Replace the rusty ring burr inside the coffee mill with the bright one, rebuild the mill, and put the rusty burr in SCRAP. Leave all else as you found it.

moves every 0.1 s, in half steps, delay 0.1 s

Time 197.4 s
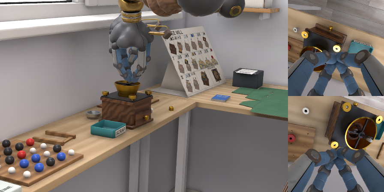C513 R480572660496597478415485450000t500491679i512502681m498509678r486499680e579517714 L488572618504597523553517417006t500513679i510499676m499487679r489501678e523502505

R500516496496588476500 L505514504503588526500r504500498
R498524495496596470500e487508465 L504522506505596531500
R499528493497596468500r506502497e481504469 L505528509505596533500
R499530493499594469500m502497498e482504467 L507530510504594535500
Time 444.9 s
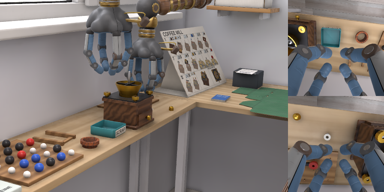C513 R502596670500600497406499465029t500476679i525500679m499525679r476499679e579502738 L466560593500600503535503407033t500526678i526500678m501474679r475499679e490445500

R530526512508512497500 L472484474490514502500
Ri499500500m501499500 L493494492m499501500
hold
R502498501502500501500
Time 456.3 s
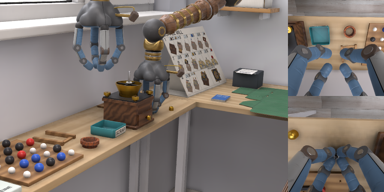C513 R504611670499600500406500467010t500485680i515500680m500515680r485500680e581507733 L464559590500600500532500405031t500525678i525500678m500475679r475500679e489441500

Rt500509494i487500492m500486491r513500492
Rt500511493i485500490m499484490r516500490
Ri485500491r515500491
hold
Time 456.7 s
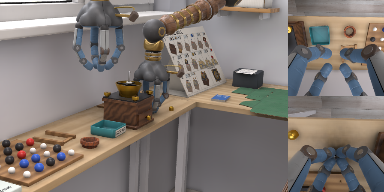C513 R505612670500600500406500467008t500486678i514500678m500514679r486500679e581507733 L464559590500600500532500405031t500525678i525500678m500475679r475500679e489441500

Rt500510495r514500492
hold
hold
R502474501
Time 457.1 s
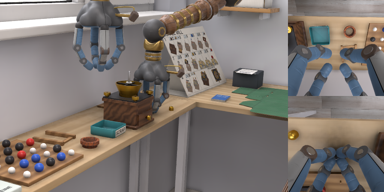C513 R505612670500600500406500467008t500486679i514500678m500514679r486500679e581507733 L464559590500600500532500405031t500525678i525500678m500475679r475500679e489441500

R500448500e490482517
R494432493e483478517
R491424481e477482507
R482420467t500510494i486501492e464482497
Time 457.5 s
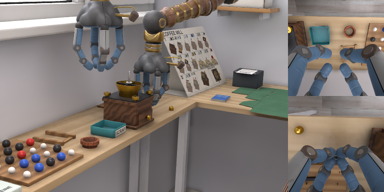C513 R504600669499600500405500467008t500486679i514500678m500514679r486500679e579503736 L464559590500600500532500405031t500525678i525500678m500475679r475500679e489441500

R474420457e451482486
R471420449e444482478
R468422445e439480474
R467426443e437480469
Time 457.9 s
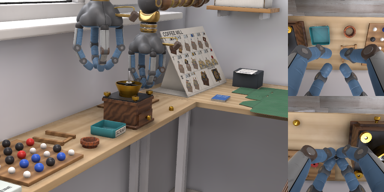C513 R496580657500600501405500467008t500486679i514500678m500514679r486500679e568499733 L464559590500600500532500405031t500525678i525500678m500475679r475500679e489441500

R466428440e437478464
R464428439e437476460
R465432442e438474458
R471446449e447476462
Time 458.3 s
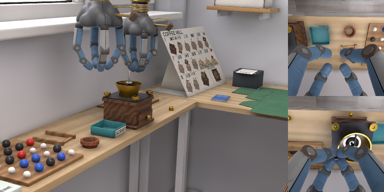C513 R488564644500600501405500467008t500486679i514500678m500514679r486500679e554494724 L464559590500600500532500405031t500525678i525500678m500475679r475500679e489441500

R478458461e459480470
R490476480
hold
hold
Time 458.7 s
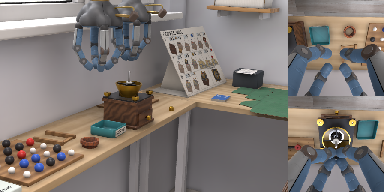C513 R485559638500600501405500467008t500486679i514500678m500514679r486500679e549491720 L464559590500600500532500405031t500525678i525500678m500475679r475500679e489441500

hold
hold
hold
R502516501
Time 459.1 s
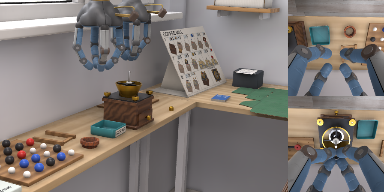C513 R485559638500600500405500467008t500486679i514500678m500514679r486500679e549491720 L464559590500600500532500405031t500525678i525500678m500475679r475500679e489441500

R502534501
R504532502
R504522500
R504518502
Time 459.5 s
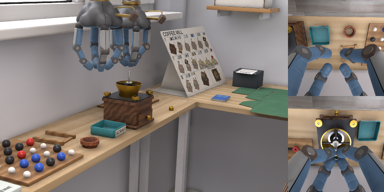C513 R485565638500600500406500467008t500486679i514500678m500514679r486500679e551494719 L464559590500600500532500405031t500525678i525500678m500475679r475500679e489441500

R504516502
R502516501
R502516501
R504522502
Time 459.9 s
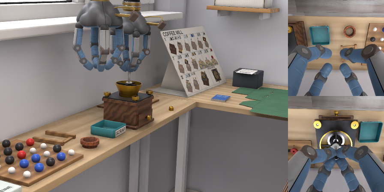C513 R485569638500600500405500467008t500486679i514500678m500514679r486500679e552495718 L464559590500600500532500405031t500525678i525500678m500475679r475500679e489441500

R504528502e501504494
R504532502e499504493
R502528501
R502516501
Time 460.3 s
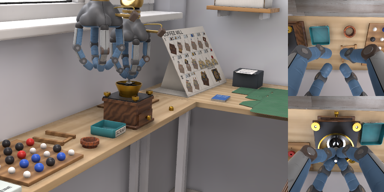C513 R485576638500600500406500467008t500486679i514500678m500514679r486500679e552497717 L464559590500600500532500405031t500525678i525500678m500475679r475500679e489441500

Ri487500493r514499492
hold
hold
Rt500505497i493500496m500492496r507500496
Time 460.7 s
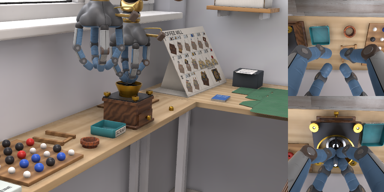C513 R485577638500600500406500467010t500485679i515500679m500515679r485500679e553497717 L464559590500600500532500405031t500525678i525500678m500475679r475500679e489441500

Rt500501500i499500500m500499500r500501500
Rt500499500i501500500m500501500r499500500
Rt500498500i502500500m500502500r499500500
Rt500498499i502500499m500502499r498500499
Rt500497499i503500499m500503499r497500499
Rt500495500i506500500m500507500r493500500
Rm500506500r494500500
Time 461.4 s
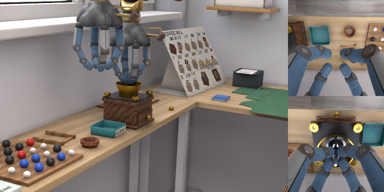C513 R485577638500600500406500467020t500480678i520500678m500519678r480500678e553497717 L464559590500600500532500405031t500525678i525500678m500475679r475500679e489441500

Rr496500501
hold
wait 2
R504480502
R504460502
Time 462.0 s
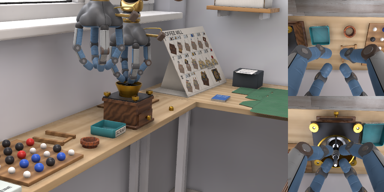C513 R485575638500600500406500467024t500478679i522500679m500522679r478500679e553497718 L464559590500600500532500405031t500525678i525500678m500475679r475500679e489441500

R502450501
R502452505t500497500i503500500m500503500r497500500
R504462529t500492500i507500500m500507500r493500500e498482523
R506474554t500493500e511484538
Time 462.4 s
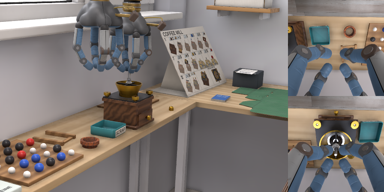C513 R485566640499600500406499467029t500475679i525500679m500524678r476500679e552493721 L464559590500600500532500405031t500525678i525500678m500475679r475500679e489441500

R505500575500502500500e528494544
R505526584
R505540584
R507546580
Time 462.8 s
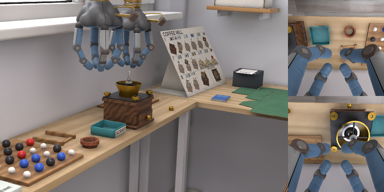C513 R485568656499600500405499468038t500471679i529500679m500529679r471500679e560494731 L464559590500600500532500405031t500525678i525500678m500475679r475500679e489441500

R506548578e535504529
R504550577e530502525
R504552577500502500500e530506521
R506554573e528508515
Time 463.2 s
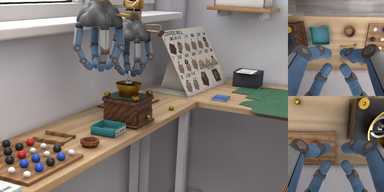C513 R486581675500600500405500469039t500471679i529500679m500529679r471500679e569495737 L464559590500600500532500405031t500525678i525500678m500475679r475500679e489441500

R505556571e525508512
R506558564
R506552549
R505542533
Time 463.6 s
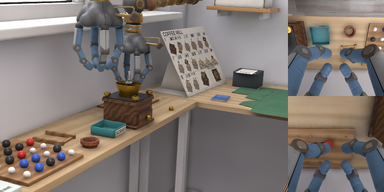C513 R486593688500600500405500469039t500471679i529500679m500529679r471500679e575498739 L464559590500600500532500405031t500525678i525500678m500475679r475500679e489441500

R503524517
hold
hold
R502498501
